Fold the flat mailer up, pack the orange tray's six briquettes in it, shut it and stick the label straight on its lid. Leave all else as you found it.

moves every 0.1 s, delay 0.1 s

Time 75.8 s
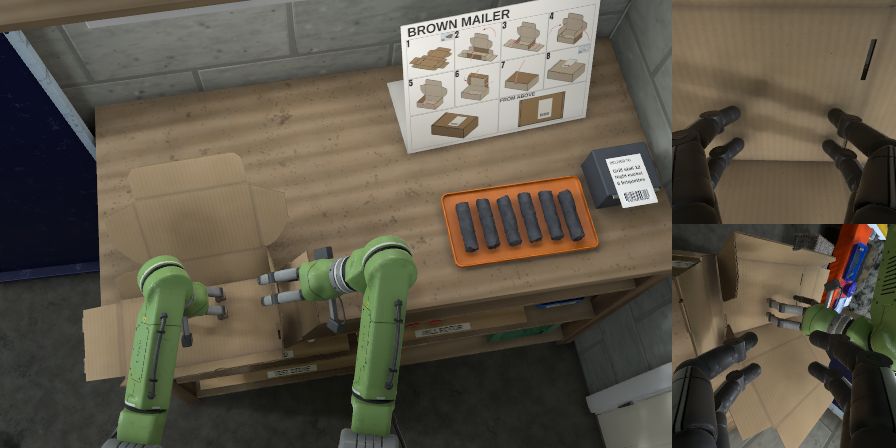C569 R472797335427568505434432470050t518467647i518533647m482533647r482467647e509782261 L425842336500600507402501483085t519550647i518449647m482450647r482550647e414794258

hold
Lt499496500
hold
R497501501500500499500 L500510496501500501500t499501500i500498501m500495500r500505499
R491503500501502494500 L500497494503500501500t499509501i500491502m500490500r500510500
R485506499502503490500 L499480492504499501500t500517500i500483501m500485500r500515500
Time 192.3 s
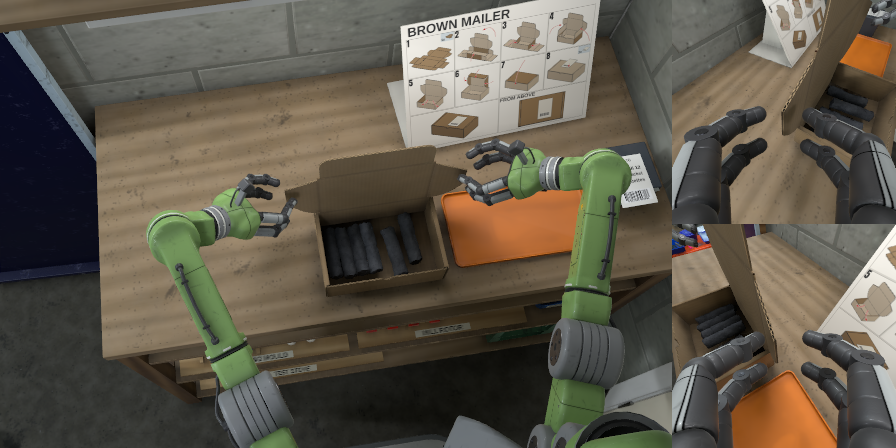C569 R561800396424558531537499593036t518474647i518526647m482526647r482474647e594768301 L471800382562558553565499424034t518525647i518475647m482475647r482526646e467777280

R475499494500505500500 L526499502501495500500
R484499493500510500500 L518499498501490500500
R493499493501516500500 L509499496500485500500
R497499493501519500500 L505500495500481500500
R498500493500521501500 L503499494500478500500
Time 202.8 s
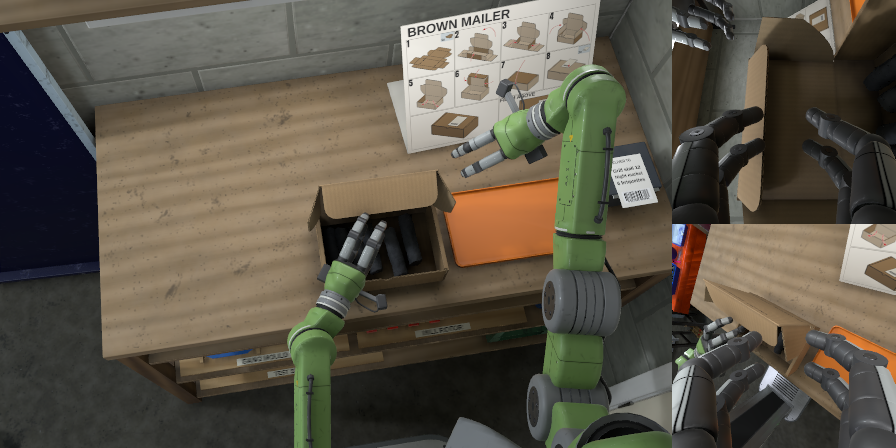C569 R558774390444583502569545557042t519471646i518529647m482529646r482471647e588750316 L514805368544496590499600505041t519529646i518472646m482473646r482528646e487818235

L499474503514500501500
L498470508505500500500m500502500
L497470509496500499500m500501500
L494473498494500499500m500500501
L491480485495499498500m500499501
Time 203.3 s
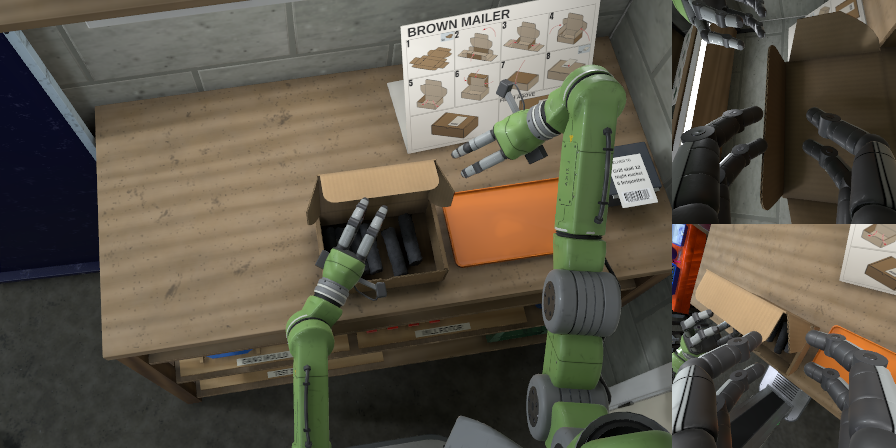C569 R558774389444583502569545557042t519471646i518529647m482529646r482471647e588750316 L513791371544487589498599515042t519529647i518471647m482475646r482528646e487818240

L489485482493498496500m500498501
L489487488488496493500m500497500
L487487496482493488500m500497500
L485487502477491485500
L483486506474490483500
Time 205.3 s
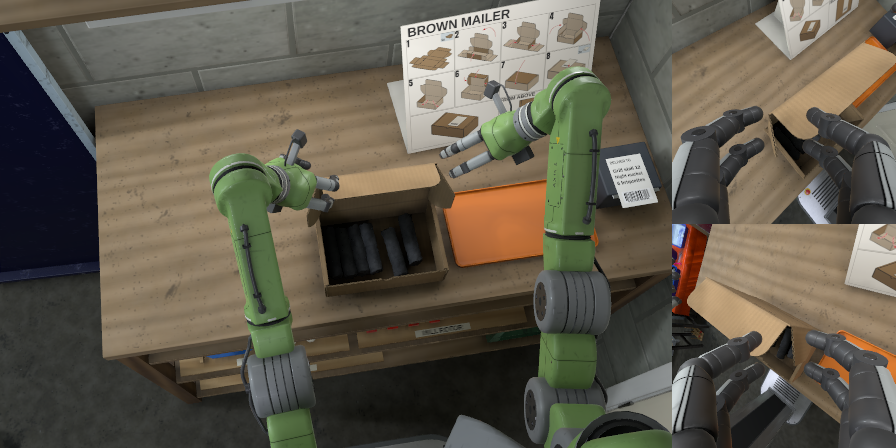C569 R551776390444583503569545556042t519471646i518529647m482529646r482471647e586754317 L488776379541583539585482450042t519529647i518471647m482471647r482529646e477767289

R481507501 L500506510479491487500
R493502499 L501504506485494490500e492484520
L501502502492496494500
hold
hold
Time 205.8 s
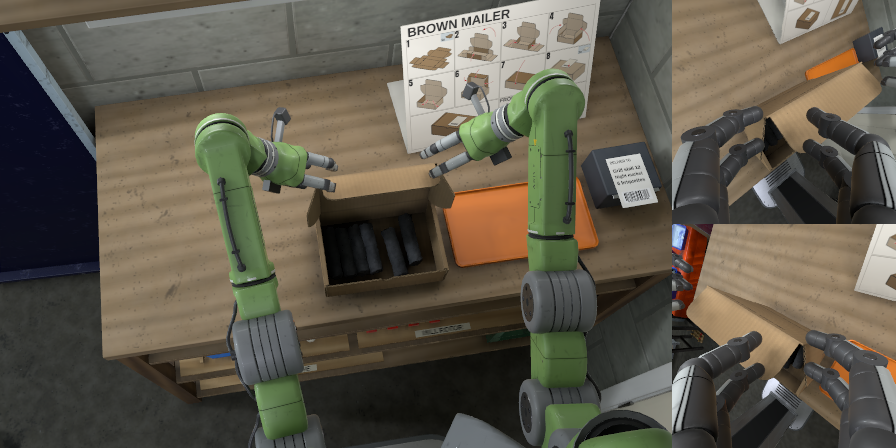C569 R544779392444583503569545556042t519471646i518529647m482529646r482471647e583757318 L488779382553583520583454469042t519529647i518471647m482471647r482529646e473755299

hold
hold
hold
R500509498 L500510499
R500519497 L501519498
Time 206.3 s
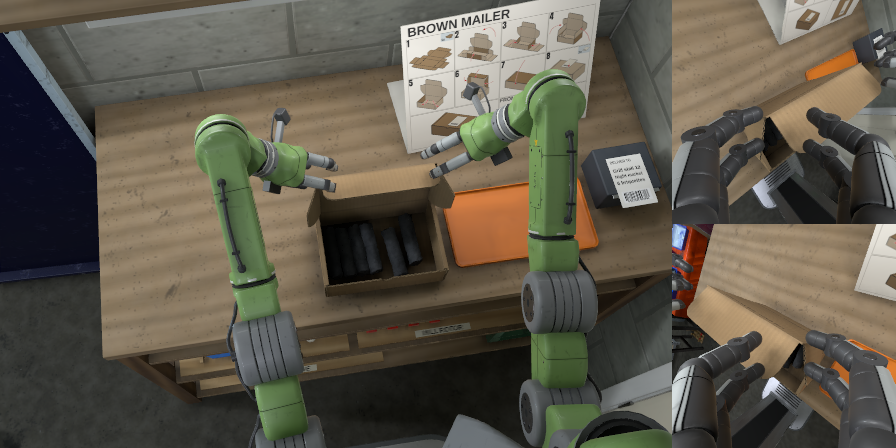C569 R544779391444582503569545556042t519471646i518529647m482529646r482471647e583757318 L488779382552583521584455469042t519529647i518471647m482471647r482529646e473755299

R500525496500501500500 L502525497
R498523496 L503523497
R494517492501500500500 L508516495501501501500
R489509489503500500500 L513508492503501501500
R488504485506500500500 L516503489506500501500
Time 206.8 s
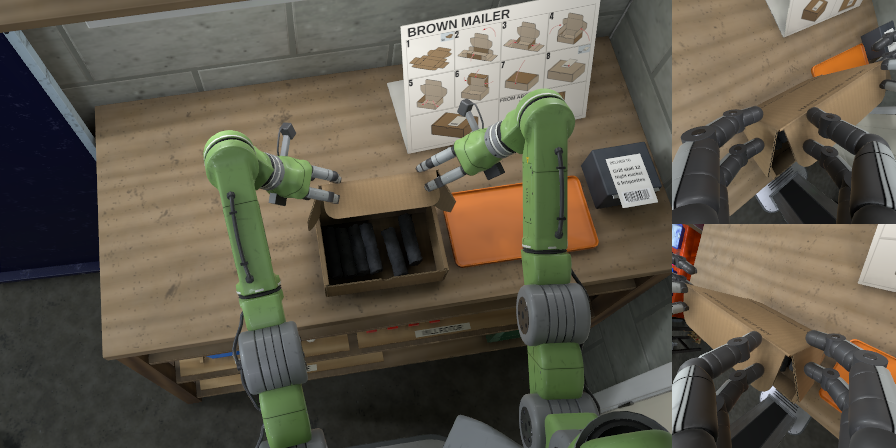C569 R542789389443582505570545556042t519471646i518529647m482529646r482470647e582766314 L491789381552583522584456468042t519529647i518471647m482471647r482529646e475764296

R490503482508500501500 L515503486508500501500
R493504480511500501500r500501499 L512503484510500502500
R495506480513500500500 L510505482512500503500
R497508479514500500500m500495500r500501500 L508507481513500504500m500504500
R499510478515501500500 L507509480514500504500
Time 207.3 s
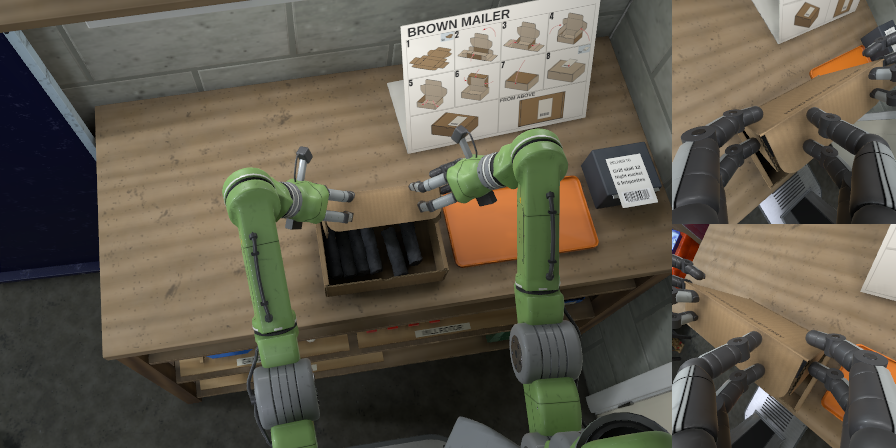C569 R540791381444580519570534563042t519471646i518529647m482534646r482471646e581776303 L496791374548580536586466462042t519529647i518471647m482467647r482529646e478773286

R499512479515501500500m500492500 L507511480515499505500m500507500
R499513480516501499500m500491500 L506513481515499506500
R499514481516501499500m500490500 L506513482515499506500m500509499
R499515481516501499500m500490499 L506514482515499505500m500509499
R499516482516501500500m500489499r500500501 L505515483515499504500m500510499
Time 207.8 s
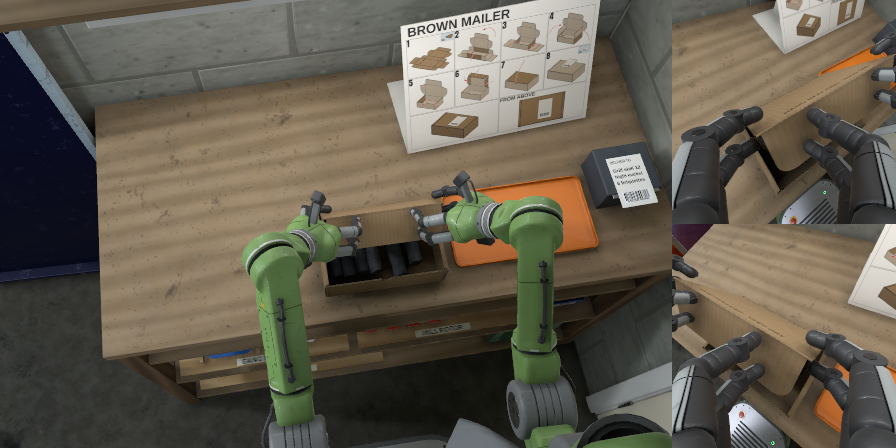C569 R541796371446573542572514568042t519471646i518529647m482533648r482471646e582792284 L498796365538573557590486458042t519529647i518471647m482467647r482529646e483789266

R500516483516501501500m500489498 L505516483515500504500
R500516484515500502500m500489498 L505515484515500503500m500511498
R500514486513500502500m500489498 L504514486514500502500
R500509491509500501500m500489498 L502509492m500511498
Ri500499500m500491498 L501504497503500500500
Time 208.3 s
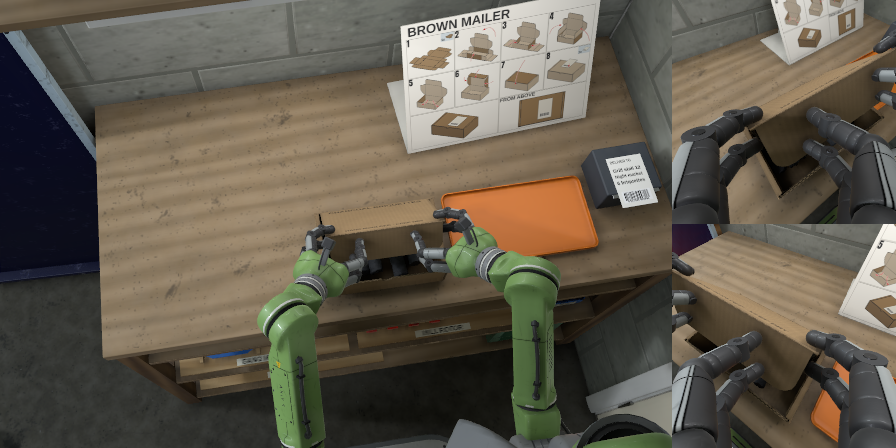C569 R542803364446559560573498568042t519471646i518530647m482529647r482470647e584805263 L499803358533559574590503457042t519529647i518471647m482471647r482529646e487802246

Lm500509498
Rr500502500 Lm500508498
Ri500499499
Ri500499499m500494498 Lm500507498
R499503498502500501500m500495498r500502499 L502502497503500500500m500506498
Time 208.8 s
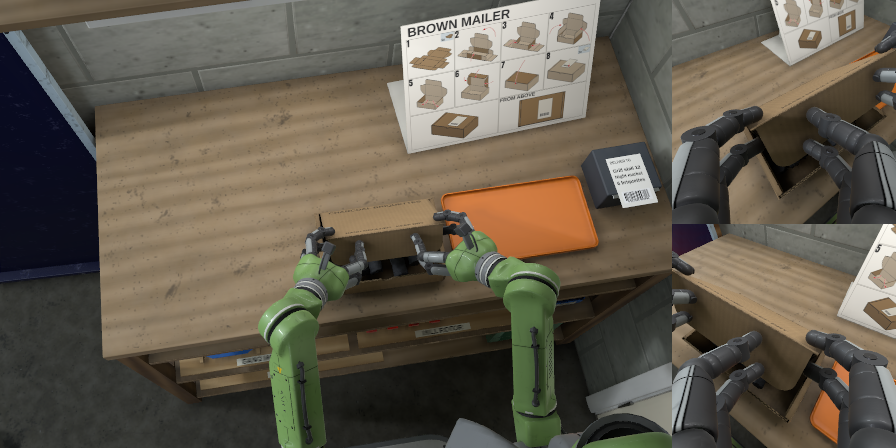C569 R542803364446558561573496568042t519471646i518529647m482527647r482470647e584806260 L499803357533558574591503458042t519529647i518471647m482473647r482529646e487803243

R500510493508500502500 L502509492509500501500
R502517488515499503500i500498500m500496499 L502517487515500502500i500500499
R503522485519499503500m500497499 L502523485518501502500m500505499
R503525486521500503500m500498500 L502525486520501502500m500504499
R503527488521500504500m500499500r500502500 L502527488521500503500m500503500
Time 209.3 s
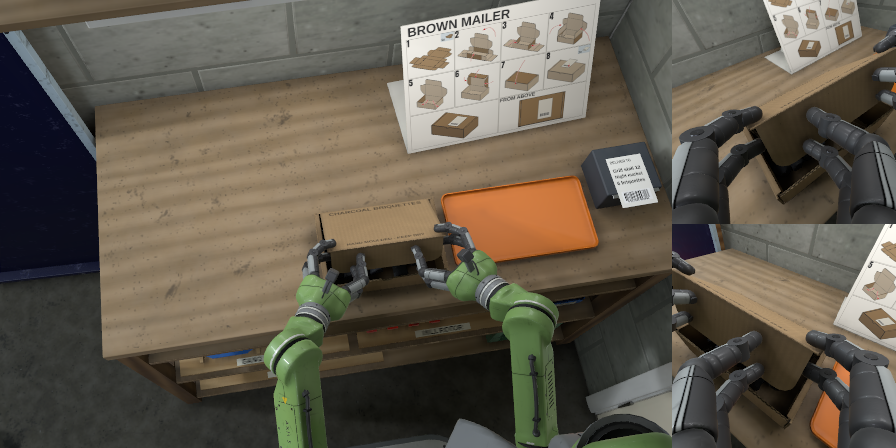C569 R542810360443543571573485567042t519471646i518529647m482526646r482471646e586811247 L500810353532543585590515459042t519529647i518471646m482474646r482529646e489808230

R504525490517501503500 L501524489517499503500
R503516493508502500500m500499500r500502500 L500516492508498502500m500502500
R501508495498503498500m500500501 L501508495498497501500e498503494
R500502496491503497500 L502502497490497500500m500501500e496499503
R500499496487504496500m500499500e503499509 L502499497485496500500m500501500
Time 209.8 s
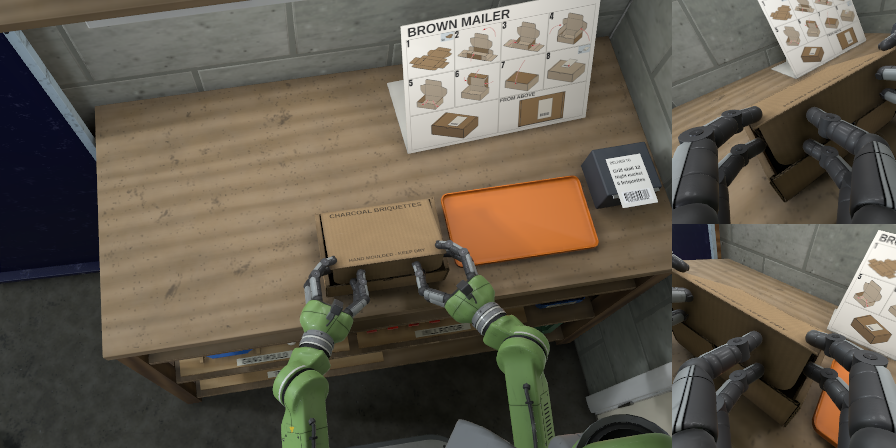C569 R543818356445532577574476563042t519471646i518529647m482528647r482471647e588813232 L500818349528531591590524464042t519529647i518471646m482473646r482529646e490811216

R500499496485505496500i500498499m500499499 L502499496484496500500i500501501m500501500
R500502495484505495500r500499500 L502501495483496500500
R499502495484504495500 L502501496483496499500
R499502495484504495500t499500500i500498500 L502502496484496500500i500501500
R499502495484504496500 L502502496484496500500
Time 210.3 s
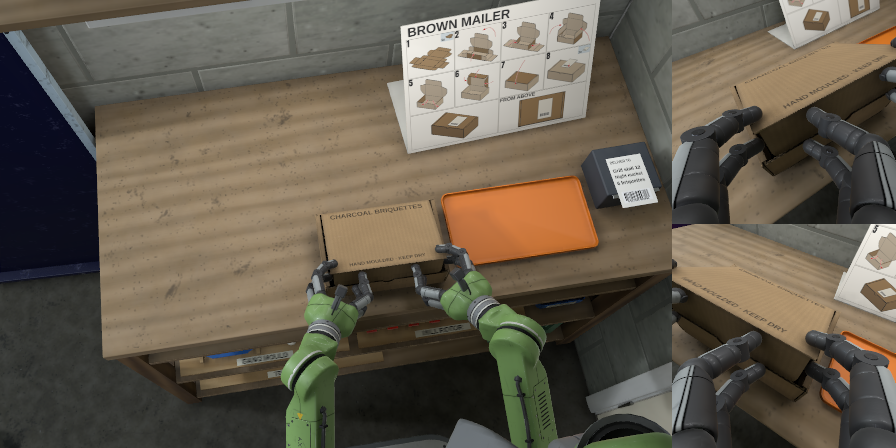C569 R543819353455558568578487562042t519471646i518529646m482530646r482472646e589811241 L501819346521558579593512466042t519529647i518471647m482472647r482529646e487808224

R499502496484504496500m500497500 L503502496484496500500m500502499
R499502497484504495500 L503501497483496500500m500502499
R499502497484504495500 L502501498483496500500m500499500
R499502498484504495500t501500500m500499500 L501501499484496500500
R499502498484504495500 L502502499484496500500
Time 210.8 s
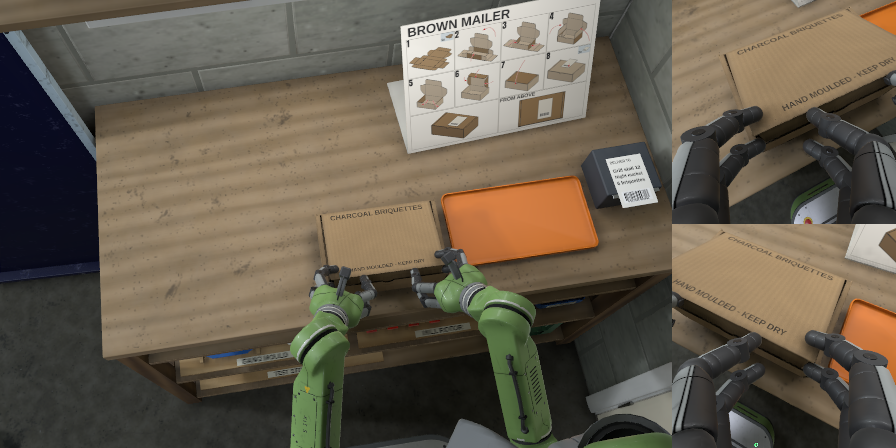C569 R543820351464576554581496558041t518471646i518528646m482528647r482471646e587808250 L502820345517576563595504470042t519529647i518471647m482473646r482529646e487805234

R498502498485504495500m500501500 L502502498484496500500
R498503498485504495500i500499500 L501502499484496500500
R499505499484504496500 L502504499483496500500m500499500
R499506499485504496500 L502506499484496500500
R499509499487503496500 L501509499487497500500
